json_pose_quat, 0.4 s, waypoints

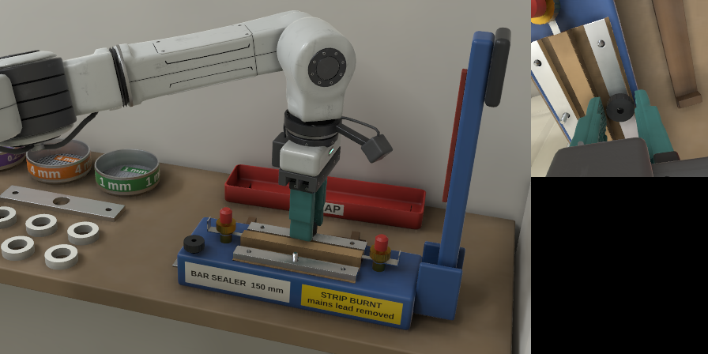R 784 -394 80, 0 0 -100, 96 -28 0, 31. Camera -92 -416 618, 88 8 -48, 10 -99 3
{"arm": {"position": [0.784, -0.394, 0.080], "rotation": [0.001, -0.800, -0.600, 0.000], "gripper": 0.031}}

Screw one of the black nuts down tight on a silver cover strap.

{"arm": {"rotation": [0.001, -0.885, -0.465, 0.000], "gripper": 0.020}}
